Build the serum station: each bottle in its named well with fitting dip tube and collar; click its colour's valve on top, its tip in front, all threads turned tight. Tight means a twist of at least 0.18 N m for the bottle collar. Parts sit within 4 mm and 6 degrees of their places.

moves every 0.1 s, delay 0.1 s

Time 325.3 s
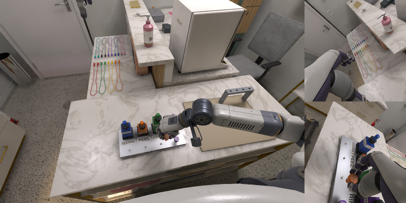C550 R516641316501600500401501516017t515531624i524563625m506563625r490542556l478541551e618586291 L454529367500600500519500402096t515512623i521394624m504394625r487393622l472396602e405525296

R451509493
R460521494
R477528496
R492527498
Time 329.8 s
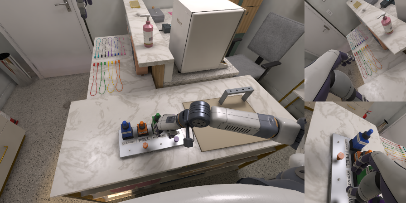C550 R519642319500600499405500532036t515521624i524572625m506572625r490540566l478539560e620586288 L454529367500600500519500402096t515512623i521394624m504394625r487393622l472396602e405525296

R555501514500506500500
R555501514500506500500
R554501514500506500500
R554500514500506500500
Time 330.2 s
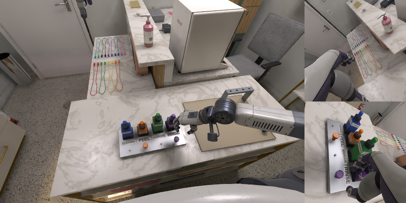C550 R545642325500600500409500541036t515521624i524572625m506572625r490540566l478539560e634565275 L454529367500600500519500402096t515512623i521394624m504394625r487393622l472396602e405525296

R554500514500507499500
R554500514500506499500
R554501514500506500500
R554500514500506500500
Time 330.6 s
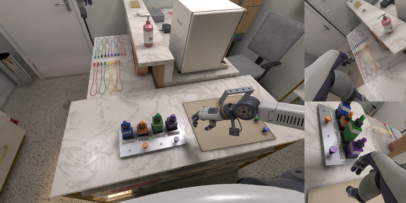C550 R564642330500600499412500548036t515521624i524572625m506572625r490540566l478539560e637555270 L454529367500600500519500402096t515512623i521394624m504394625r487393622l472396602e405525296

R554500514500506500500
R555501514500506500500
R554501514500506500500
R554500514500506500500
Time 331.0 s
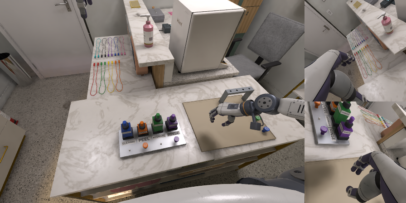C550 R590642336500600500418500557036t515521624i524572625m506572625r490540566l478539560e639546265 L454529367500600500519500402096t515512623i521394624m504394625r487393622l472396602e405525296

R554500514500506500500
R553500513500506500500
R554500514500506499500
R554500514500506499500
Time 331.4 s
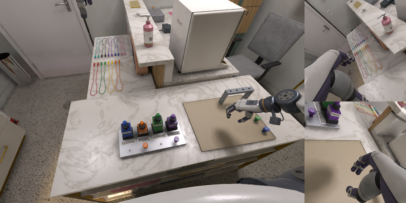C550 R609642341499600500422500563036t515521624i524572625m506572625r490540566l478539560e639545264 L454529367500600500519500402096t515512623i521394624m504394625r487393622l472396602e405525296

R554500514500506500500
R554500513500506500500
R554501514500506500500
R553503514500506499500
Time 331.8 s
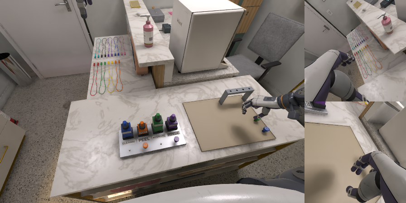C550 R635642347499600500429500570036t515521624i524572625m506572625r490540566l478539560e638551267 L454529367500600500519500402096t515512623i521394624m504394625r487393622l472396602e405525296

R546514512500506499500
R539525509500505499500
R523530506
R509528502
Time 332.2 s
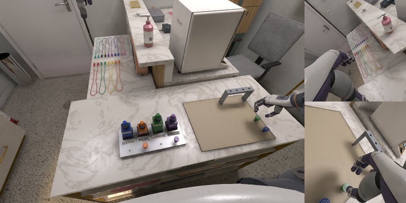C550 R652649352499600500434500575036t515521624i524572625m506572625r490540566l478539560e634565275 L454529367500600500519500402096t515512623i521394624m504394625r487393622l472396602e405525296

R501517500
R500506499
hold
hold
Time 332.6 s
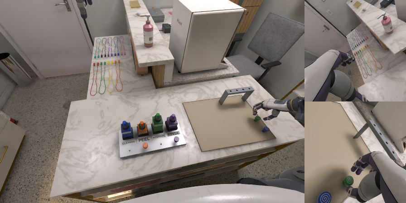C550 R653654352500600500434500575036t515521624i524572625m506572625r490540566l478539560e633568277 L454529367500600500519500402096t515512623i521394624m504394625r487393622l472396602e405525296

R501505500
R501510500t500504501i500496501m500495500
R500512500
R500510500t500504500i500495500m500495500
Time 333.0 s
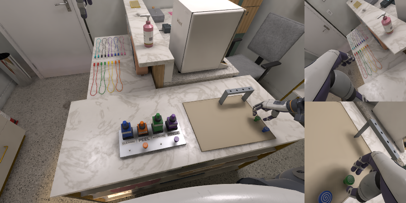C550 R653656352500600500434500575035t515522624i524571625m506571625r490540566l478539560e632569277 L454529367500600500519500402096t515512623i521394624m504394625r487393622l472396602e405525296

R499506500t500506500i500493500m500495500
R500502500500501500500i500493500m500495500
Rt500505500i500494500m500495500e500504497
R500500500500500500500t500500499i500498500m500494500
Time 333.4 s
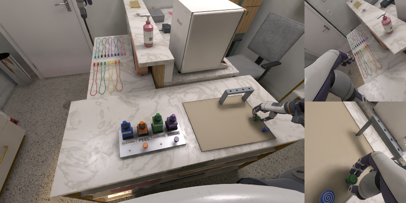C550 R653659352500600500435500576021t515527625i524564626m506564626r490540566l478539560e631572278 L454529367500600500519500402096t515512623i521394624m504394625r487393622l472396602e405525296

Rt501506499i500496499m500498499
Rt501513497i499493498m500496498r500500497l501500498
Rt502518495i499492497m500495497
Ri498492497m500494497r500500497l501501497
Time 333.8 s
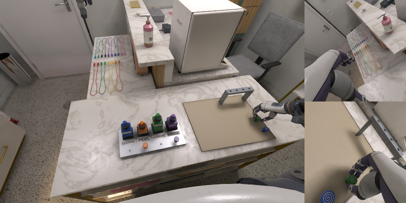C550 R653659352500600500434500575019t515528625i524562626m506562626r490540565l479539559e631573278 L454530367500600500519500402096t515512623i521394624m504394625r487393622l472396602e405525296

R500498500t502517495i498490497m500493497r500500497
R496487499500499500500i498489497m500492497r500500497l500500498
R490475498500497500500t501517495r500500497l500500498
R474475494500493500500r500500497l500500498
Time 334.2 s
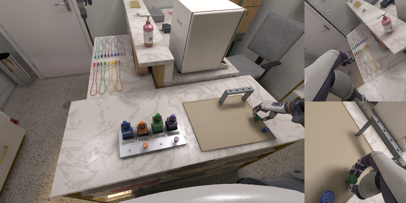C550 R652656351500600500434500575018t515529624i524562626m506562625r490540561l479540556e634568275 L454530367500600500519500402096t515512623i521394624m504394625r487393622l472396602e405525296

R458483489500490500500l500501498
R448491486500487500500t501518495r500501497l500501498
R447494486500487501500i498489496m499492496l500501498
R447496487500487501500
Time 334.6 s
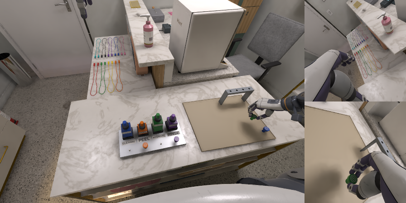C550 R635649347501600500423501564018t515529624i524562626m506562625r490541558l478541553e638556269 L454529367500600500519500402096t515512623i521394624m504394625r487393622l472396602e405525297

R448496487500487501500
R447495486500486500500m500492497r499501499l500501499
R447495486500486500500
R446495487500487501500
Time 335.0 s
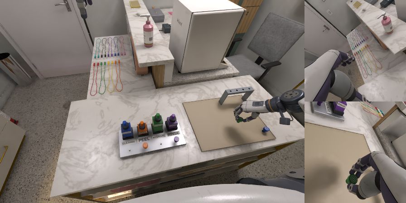C550 R616648342501600500414500550018t515529624i524562626m506562625r490541557l478542552e638552268 L454530367500600500519500402096t515512623i521394624m504394625r487393622l472396602e405525296

R448495487500487501500r500502499
R447496487500487501500
R448496487499487500500
R447496487499487500500
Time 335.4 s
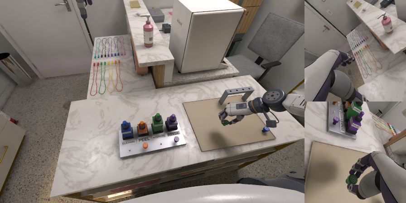C550 R594646337500600500406500533018t515529624i524562626m506562625r490543556l478542551e638552268 L454530367500600500519500402096t515512623i521394624m504394625r487393622l472396602e405525296

R447495486500487500500
R447495486500487501500
R448495486500487501500
R447496487500487501500e491524516
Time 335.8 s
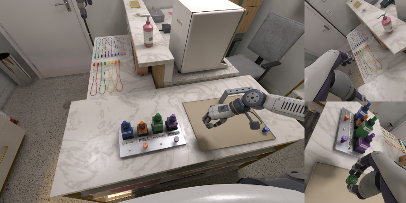C550 R570644331500600500401500513018t515529624i524562626m506562625r490543556l478542551e636562272 L454530367500600500519500402096t515512623i521394624m504394625r487393622l472396602e405525296

R447496487500487501500e488526519
R447496487499487500500e485528522
R447496486499487500500
R448495486500487500500
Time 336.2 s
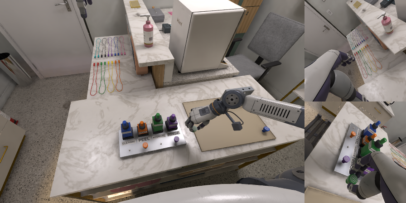C550 R550642326500600500400500496018t515529624i524562626m506562625r490543556l478542551e632570278 L454529367500600500519500402096t515512623i521394624m504394625r487393622l472396602e405525296

R447495486500486501500
R448496486500487500500
R449498487500487500500
R454509488500489500500
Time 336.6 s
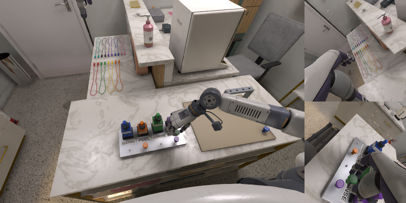C550 R529640321500600500403500477018t515529624i524562626m506562625r490543556l478542551e621582289 L454529367500600500519500402096t515512623i521394624m504394625r487393622l472396602e405525296

R463522490500491501500
R479528494500495501500
R493526498500498500500
R500516499
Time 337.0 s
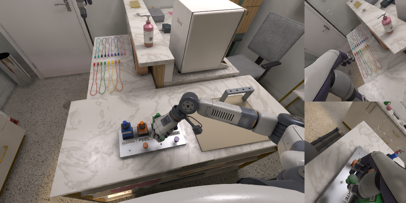C550 R514647317500600500406500465018t515529624i524562626m506562625r490543556l478542551e610593296 L454529367500600500519500402096t515512623i521394624m504394625r487393622l472396602e405525296

hold
R500501500
hold
Rt502522493i498488496
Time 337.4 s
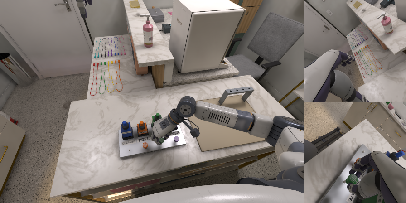C550 R513651317500600500407500464018t515529624i524562626m506562625r490543556l478542551e608595296 L454529367500600500519500402096t515512623i521394624m504394625r487393622l472396602e405525296

R500503500t503525491i497486495m500490496
R500506499t503526491
R500509499
R500509500
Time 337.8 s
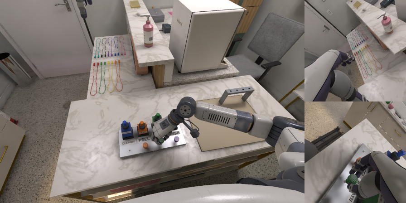C550 R513653317500600500406500465018t515529624i524562626m506562625r490543556l478542551e608595295 L454529367500600500519500402096t515512623i521394624m504394625r487393622l472396602e405525296

R501509500
R501509500
R501508500
hold
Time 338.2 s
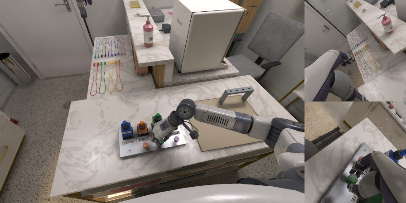C550 R513655317500600500406500465017t515529624i523562626m506562625r490543556l478542551e608596295 L454529367500600500519500402096t515512623i521394624m504394625r487393622l472396602e405525297

hold
R502510501t503529489i498483494m500488495
R503515501t504537483i497479492m499484493
R504518501t504538482i496479491m499483492
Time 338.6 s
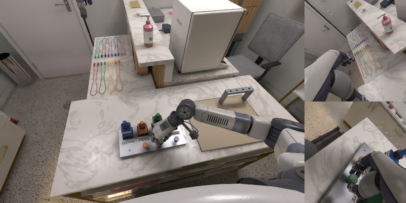C550 R513656317499600500406499465017t515530624i524561626m506562625r490543556l478542551e608597295 L454529367500600500519500402096t515512623i521394624m504394625r487393622l472396602e405525297

R504518501t505538482m499482491
R504518502
hold
hold
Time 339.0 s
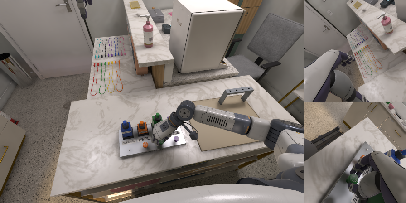C550 R513657318499600500407499464017t514530624i522562625m506562624r490543556l478542551e608597296 L454529367500600500519500402096t515512623i521394624m504394625r487393622l472396602e405525298

hold
R503513502
R502509501t504529488i499483494m499487494
R500504501t501510497i500494498m500495498
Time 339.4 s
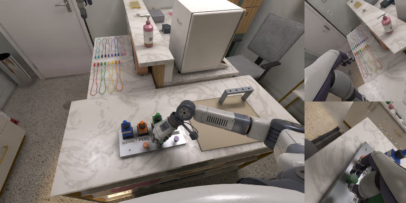C550 R513657318499600500407499464017t514530624i522562625m506562624r490543556l478542551e608597296 L454529367500600500519500402096t515512623i521394624m504394625r487393622l472396602e405525297

R500501500t500499500i499501500m500501500
R500500500t500497500i499504500m501503500
Rt500496500i499505500m500505500
Rt500492500i500509500m500509500r500498504l500498503
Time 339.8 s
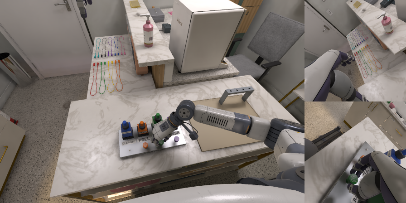C550 R513657316500600500407500464022t514527624i523565626m506564624r490543556l478542551e608597294 L454529367500600500519500402096t515512623i521394624m504394625r487393622l472396602e405524296

Rm500509501r500499503l500499503
Rt501496501i501504500m500505501r500498507l500499504
R500497500r500499504l501497504
R500485500l501498504
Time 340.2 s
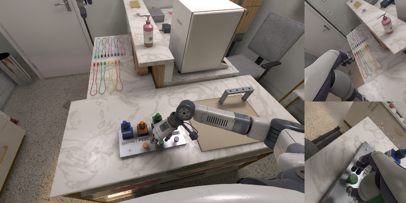C550 R513657317500600500406500465038t515520624i523573626m506573625r490541561l478541555e608597295 L454529367500600500519500402096t515512623i521394624m504394625r487393622l472396602e405525296

R505472501500501500500t500501500r500500502
R520471503500504500500r500500502l501500502
R538478505500507500500r500500502e533471486
R550488506500509500500r500500502l500500501e538466478
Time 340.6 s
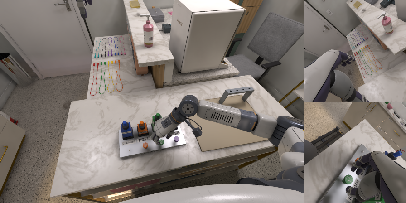C550 R517648317500600500406500467037t515521625i524573626m506573625r490541564l479539558e612592294 L454529367500600500519500402096t515512623i521394624m504394625r487393622l472396602e405525296

R554495508500509500500
R555499507500509500500r500499501
R555499508500509500500
R555499508500510500500
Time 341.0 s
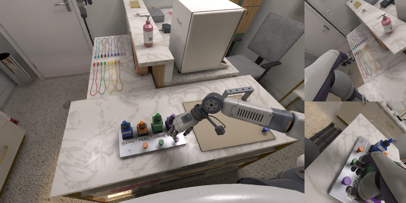C550 R541645320500600500402500481036t515521625i524573626m506573625r490540566l478539559e629575281 L454529367500600500519500402096t515512623i521394624m504394625r487393622l472396602e405525296

R555499508500510500500
R555499507500509500500
R555499507500509500500
R555499508500510499500
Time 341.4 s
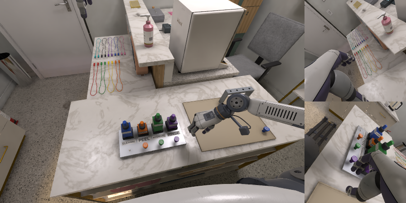C550 R563644323499600500400499494036t515521625i524573626m506573625r490540566l478539559e636560271 L454529367500600500519500402096t515512623i521394624m504394625r487393622l472396602e405525296

R555499508500510499500
R555499508499509500500
R555499507499509500500
R555499508500509500500
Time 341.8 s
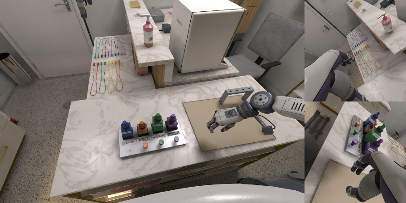C550 R583644326500600500400500506036t515521625i524573626m506573625r490540566l478539559e638551267 L454529367500600500519500402096t515512623i521394624m504394625r487393622l472396602e405525296

R554499507500510499500
R555499507500510499500
R555498507500509500500
R555499508500509500500
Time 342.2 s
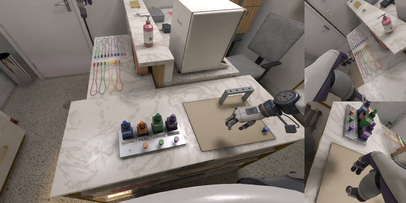C550 R606643328500600500402500520036t515521625i524573626m506573625r490540566l478539559e639544265 L454529367500600500519500402096t515512623i521394624m504394625r487393622l472396602e405525296

R555499508500510500500
R555499507500510499500
R554499507500509499500
R554499507500509500500
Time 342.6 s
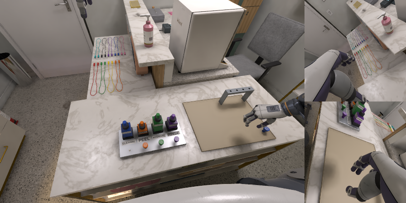C550 R631642332500600500406500535036t515521625i524573626m506573625r490540566l478539559e639546265 L454529367500600500519500402096t515512623i521394624m504394625r487393622l472396602e405525296

R553501507500509500500
R547512507500508499500
R539524506500507499500
R523531504
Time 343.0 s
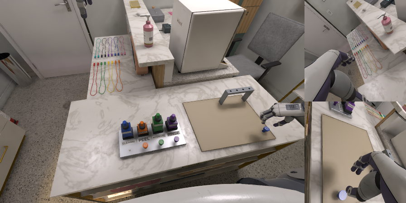C550 R652645334499600500411500546036t515521625i524573626m506573625r490540566l478539559e637558270 L454529367500600500519500402096t515512623i521394624m504394625r487393622l472396602e405525297

R509528502500502499500
R501517500
hold
hold
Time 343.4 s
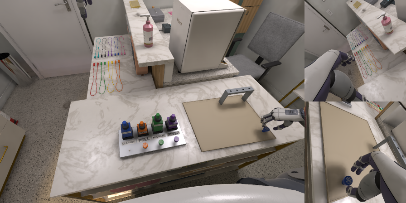C550 R656654335500600500412500548036t515521625i524573626m506573625r490540566l478539559e635566272 L454529367500600500519500402096t515512623i521394624m504394625r487393622l472396602e405525296

R500500500
R500502500
R500506500
R500510499t500506500i500495500m500495500
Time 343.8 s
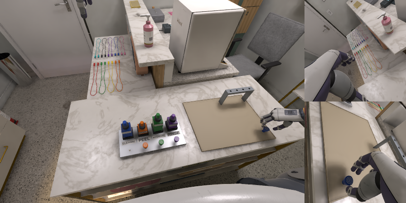C550 R656654335500600500412500548036t515521625i524573626m506573625r490540566l478539559e635566273 L454529367500600500519500402096t515512623i521394624m504394625r487393622l472396602e405525296

R500512499
R500511500i500495500m500495500
R501507501t500505500i500494500m500495500
Rt500505500i500495500m500495500
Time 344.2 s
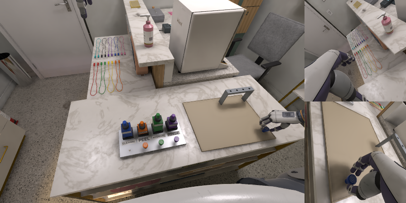C550 R656659335500600500412500548025t515527625i524567626m506567625r490540566l478539559e633570274 L454529367500600500519500402096t515512623i521394624m504394625r487393622l472396602e405525296

R500500500t500505500i500494500m500495500
Rt500500499i500499500m500495500
Rt500505498i500497499m500498499e500504498
Rt501513497i499495498m500496498r500501498l501501498
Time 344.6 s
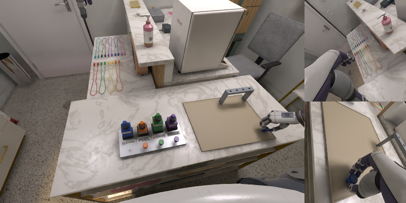C550 R656659335500600500412500548020t515528625i524564626m506563626r490540566l478539559e633571274 L454529367500600500519500402096t515512623i521394624m504394625r487393622l472396602e405525296

Rt502518495i499493498m500495497r500500497
Rt501514496i499494498r500500497l501501497
R499498500i499493498r500500497
R495486500500499500500t501512497r500500497l500500498
